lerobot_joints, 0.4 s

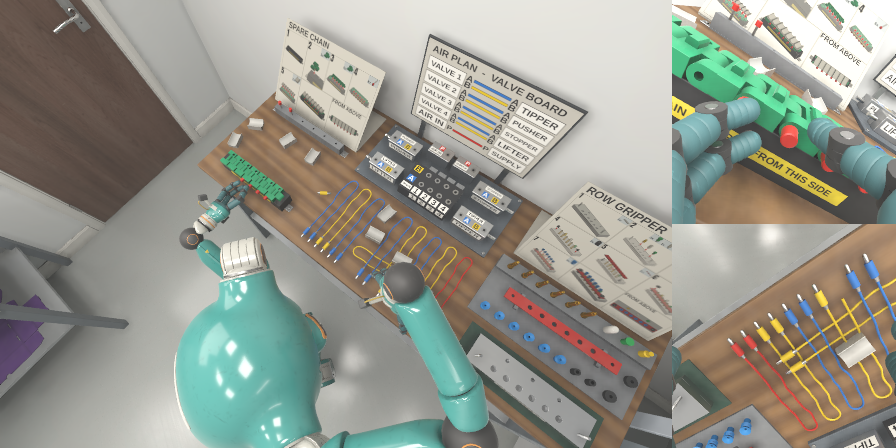R joints 126 39 -55 103 112 -108 8, 372 11 1087, 0 0 -100, 0 100 0, 126, tips 0 -75 146, 12 74 147, -12 74 147. L joints 19 -8 133 133 -82 89 -110, 77 557 926, 84 54 -6, 49 -71 51, 29, tips 0 24 145, 12 -23 147, -12 -22 147. Torso joints 406. Base. Camera 251 -62 1905, 8 36 -93, 93 -35 -6
{"right_j1.pos": 126.1, "right_j2.pos": 39.2, "right_j3.pos": -55.5, "right_j4.pos": 102.9, "right_j5.pos": 112.1, "right_j6.pos": -108.3, "right_j7.pos": 8.2, "right_grip.pos": 100, "right_thumb_x.pos": 0.0, "right_thumb_y.pos": -74.9, "right_thumb_z.pos": 145.6, "right_index_x.pos": 11.5, "right_index_y.pos": 73.6, "right_index_z.pos": 146.7, "right_middle_x.pos": -11.5, "right_middle_y.pos": 73.6, "right_middle_z.pos": 146.7, "left_j1.pos": 19.2, "left_j2.pos": -7.8, "left_j3.pos": 132.8, "left_j4.pos": 133.3, "left_j5.pos": -81.8, "left_j6.pos": 89.4, "left_j7.pos": -110.0, "left_grip.pos": 23, "left_thumb_x.pos": 0.0, "left_thumb_y.pos": 23.5, "left_thumb_z.pos": 145.0, "left_index_x.pos": 11.5, "left_index_y.pos": -22.8, "left_index_z.pos": 146.7, "left_middle_x.pos": -11.5, "left_middle_y.pos": -22.0, "left_middle_z.pos": 146.6, "t1.pos": 406.4, "forward.pos": 0.0, "left.pos": 0.0, "turn_left.pos": 0.0}

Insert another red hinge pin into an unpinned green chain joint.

{"right_j1.pos": 126.2, "right_j2.pos": 39.1, "right_j3.pos": -55.5, "right_j4.pos": 102.8, "right_j5.pos": 112.2, "right_j6.pos": -108.4, "right_j7.pos": 8.2, "right_grip.pos": 100, "right_thumb_x.pos": 0.0, "right_thumb_y.pos": -74.9, "right_thumb_z.pos": 145.6, "right_index_x.pos": 11.5, "right_index_y.pos": 73.6, "right_index_z.pos": 146.8, "right_middle_x.pos": -11.5, "right_middle_y.pos": 73.6, "right_middle_z.pos": 146.8, "left_j1.pos": 7.7, "left_j2.pos": 2.0, "left_j3.pos": 121.3, "left_j4.pos": 139.2, "left_j5.pos": -91.3, "left_j6.pos": 87.4, "left_j7.pos": -72.1, "left_grip.pos": 19, "left_thumb_x.pos": 0.0, "left_thumb_y.pos": 21.8, "left_thumb_z.pos": 144.9, "left_index_x.pos": 11.5, "left_index_y.pos": -21.0, "left_index_z.pos": 146.4, "left_middle_x.pos": -11.5, "left_middle_y.pos": -20.3, "left_middle_z.pos": 146.5, "t1.pos": 406.0, "forward.pos": 0.0, "left.pos": -0.2, "turn_left.pos": 0.0}
